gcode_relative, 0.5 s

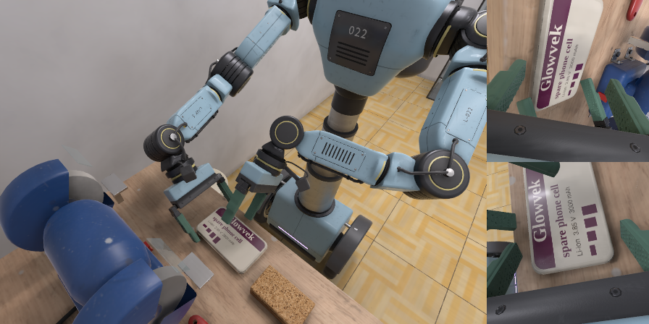R 604 -14 907, 1 72 -70, 100 -2 -1, 110. L 569 33 936, 70 1 -71, 71 -1 70, 89. Camera 801 252 1448, -51 -46 -73, -68 74 1

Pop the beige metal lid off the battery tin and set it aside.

T1 G91 G1 X-0.8 Y0.6 Z-0.4 A0.0 B0.0 C0.0 S66.4
T2 G91 G1 X0.1 Y-0.6 Z0.0
